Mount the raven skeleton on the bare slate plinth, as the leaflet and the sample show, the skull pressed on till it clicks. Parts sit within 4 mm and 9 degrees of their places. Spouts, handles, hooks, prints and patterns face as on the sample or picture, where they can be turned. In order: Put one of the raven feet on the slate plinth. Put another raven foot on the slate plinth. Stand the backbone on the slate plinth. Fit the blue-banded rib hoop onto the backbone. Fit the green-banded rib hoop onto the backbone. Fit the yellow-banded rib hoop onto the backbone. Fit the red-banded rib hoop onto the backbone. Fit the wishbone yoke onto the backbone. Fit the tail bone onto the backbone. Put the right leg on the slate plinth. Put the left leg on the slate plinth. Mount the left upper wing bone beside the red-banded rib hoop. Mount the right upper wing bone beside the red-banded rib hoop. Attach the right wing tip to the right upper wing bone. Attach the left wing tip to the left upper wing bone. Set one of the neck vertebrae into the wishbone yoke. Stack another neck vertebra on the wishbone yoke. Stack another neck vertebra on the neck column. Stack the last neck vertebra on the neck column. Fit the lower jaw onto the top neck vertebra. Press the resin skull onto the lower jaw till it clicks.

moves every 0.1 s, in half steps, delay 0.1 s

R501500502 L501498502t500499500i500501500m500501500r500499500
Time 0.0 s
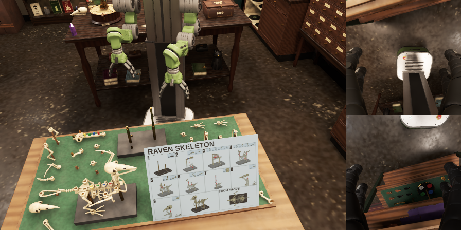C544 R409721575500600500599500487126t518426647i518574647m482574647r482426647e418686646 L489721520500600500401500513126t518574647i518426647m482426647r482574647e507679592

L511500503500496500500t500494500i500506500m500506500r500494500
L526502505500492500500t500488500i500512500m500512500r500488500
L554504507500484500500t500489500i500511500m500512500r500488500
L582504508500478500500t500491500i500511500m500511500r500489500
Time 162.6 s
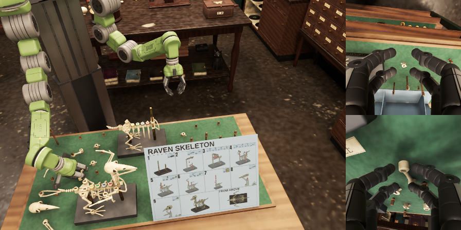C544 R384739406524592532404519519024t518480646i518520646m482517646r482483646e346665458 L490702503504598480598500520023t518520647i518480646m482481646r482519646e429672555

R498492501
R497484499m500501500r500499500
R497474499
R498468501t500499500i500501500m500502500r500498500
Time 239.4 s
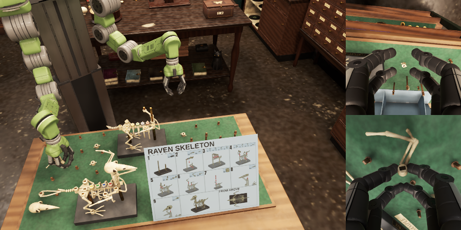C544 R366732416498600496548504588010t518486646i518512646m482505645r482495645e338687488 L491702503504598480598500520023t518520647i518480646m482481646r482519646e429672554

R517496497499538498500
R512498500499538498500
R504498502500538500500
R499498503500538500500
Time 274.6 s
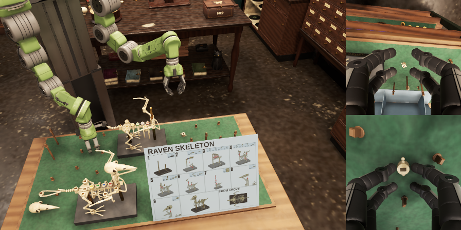C544 R388741447496600498545500411021t519482646i518519647m482518647r482482647e336690502 L491702503504598480598500520023t518520647i518480646m482481646r482519646e429673554

Rt500505500i500494500m500494500r500506500
Rt500501500i500496500m500494500r500506500
Rt500500499i500498499m500494500r500506500
Rm500494500r500506500
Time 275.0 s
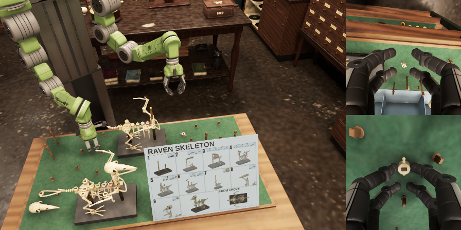C544 R388741447496600498545500411017t519485647i518518648m482511647r482489647e336690502 L491702503504598480598500520023t518520647i518480646m482481646r482519646e429673554

Rt500503499i500495498m500498499r500502499
Rt500510496i500484494m500489494r500511494
Rt500517493i500474489m500480488r500520488
Rt500521490i500468484m500474484r500526484
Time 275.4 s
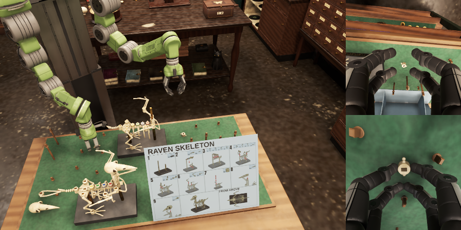C544 R388741447496600498545500411016t519486647i518517647m482506646r482494646e336690502 L491702503504598480598500520023t518520647i518480646m482481646r482519646e429673554

R497496502
R498488501
R500478500
R500468500500498500500
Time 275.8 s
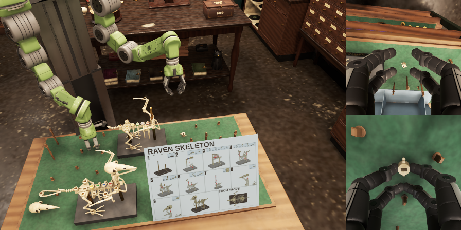C544 R388740447496600498545500411013t519487646i518516647m482505645r482495645e336690502 L491702503504598480598500520023t518520647i518480646m482481646r482519646e429673554

R509458495500492500500
R525448487500484500500
R540434478500474500500
R552420470500466500500
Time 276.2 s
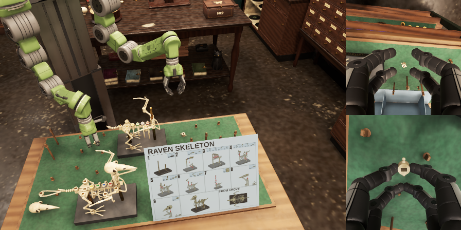C544 R391731445496600498552500414013t519486646i518516647m482505645r482495645e339687499 L490702503504598480598500520023t518520647i518480646m482481646r482519646e429673554

R558412469500462500500e553440453
R558410469502460499500e553424456 Le502500499
R558410469502460499500e550412460
R558412471500460500500e550410462
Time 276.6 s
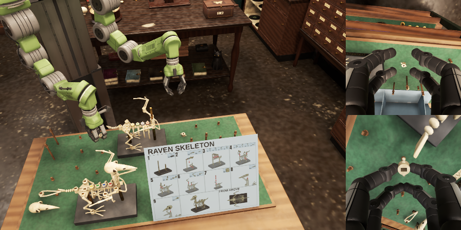C544 R403713438496600498573501431013t519487646i518516647m482505645r482495645e349676490 L491702503504598480598500520023t518520647i518480646m482481646r482519646e429672554

R566416481499462498500e551416468
R575426496499462498500
R586438510499462498500
R594444522499460498500
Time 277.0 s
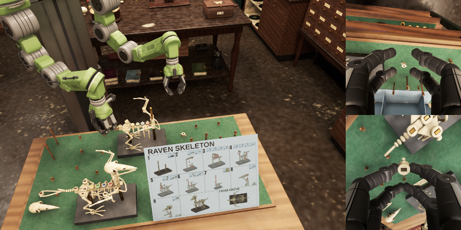C544 R417697435497600496589501454013t519487646i518516647m482505645r482495645e360659484 L490702503504598480598500520023t518520647i518480646m482481646r482519646e429673554

R597448527499460498500
R598448529499462498500
R598450529499462498500
R597450527499462498500
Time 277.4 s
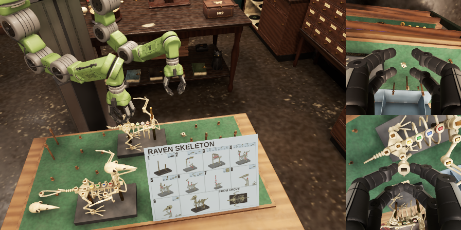C544 R438687441498600495598501480013t519487646i518516647m482505645r482495645e374649481 L491702503504598480598500520023t518520647i518480646m482481646r482519646e429673554

R591450526499462498500
R588452525499464498500
R572462521501470497500
R549476514501480497500
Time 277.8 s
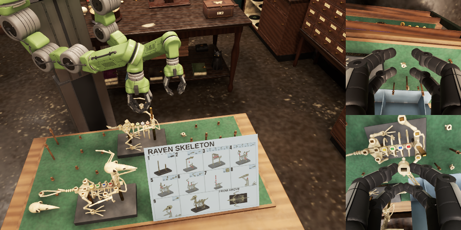C544 R457677446499600495600501506013t519487646i518516647m482505645r482495645e388637480 L491702503504598480598500520023t518520647i518480646m482481646r482519646e429673554

R526496508499488498500
R508516505e507502500
R497520499
R494512499
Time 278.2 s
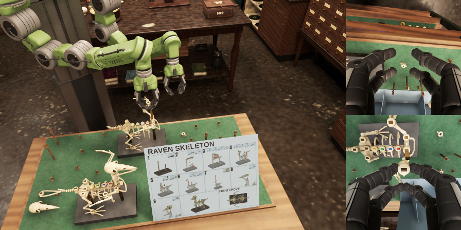C544 R463678448500600495599501514013t519487646i518516647m482505645r482495645e394633481 L491702503504598480598500520023t518520647i518480646m482481646r482519646e429673554

hold
hold
hold
R500502504
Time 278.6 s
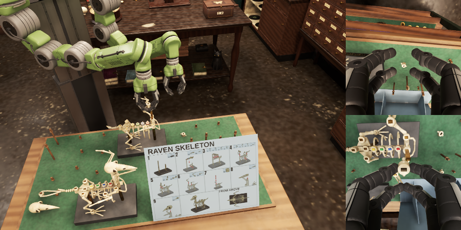C544 R463679447500600495599500514013t519487646i518516647m482505645r482495645e393634481 L491702503504598480598500520023t518520647i518480646m482481646r482519646e429673554

R503506508502498499500
R504508507
R504506507
R502510503
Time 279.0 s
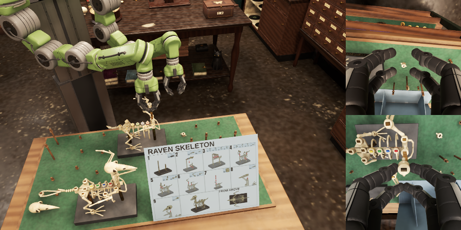C544 R464680448501600495599500514013t519487646i518516647m482505645r482495645e394635481 L491702503504598480598500520023t518520647i518480646m482481646r482519646e429673554

R499512503
R496516500
R496518500
R496526500
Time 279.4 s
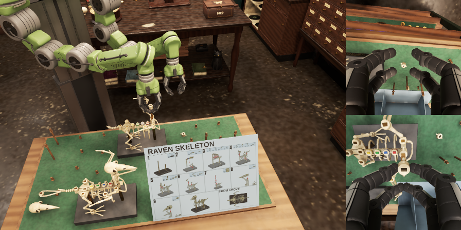C544 R465683449501600495599500514013t519487646i518516647m482505645r482495645e394636481 L491702503504598480598500520023t518520647i518480646m482481646r482519646e429673554

R496534500
R496542500
R496544500
R496544500
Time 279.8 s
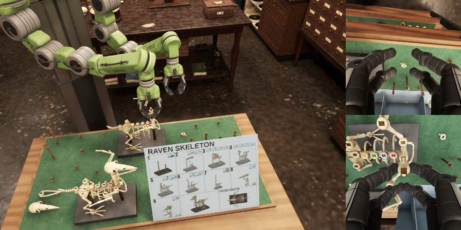C544 R465691449501600495599500514013t519487646i518516647m482505645r482495645e394641481 L491702503504598480598500520023t518520647i518480646m482481646r482519646e429673554

R496540500
R497530502
R497520502
hold
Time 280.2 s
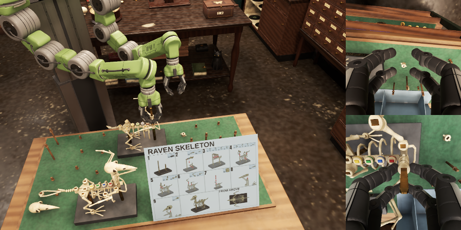C544 R465698449501600495599500514013t519487646i518516647m482505645r482495645e393645481 L491702503504598480598500520023t518520647i518480646m482481646r482519646e429673554

hold
R496498500
hold
Rt500516493i500477490m500481490r500519490e505510497 Lt500501500i500499500m500498500r500502500
